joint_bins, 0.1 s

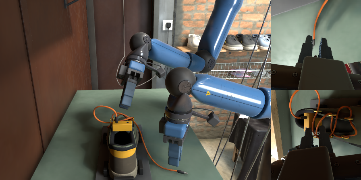R joints -21 17 97 30 -79 22, 564 88 169, 31 65 -70, 17 -76 -63, 16. L joints -3 1 106 0 -107 -29, 438 200 42, 0 0 -100, -52 -85 0, 18. Torso joints 704. Base. Camera 622 698 431, -13 -93 -34, -99 14 0

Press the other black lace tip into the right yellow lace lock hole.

128 128 128 128 128 128 44 129 127 125 128 132 130 48 128 128 128 128
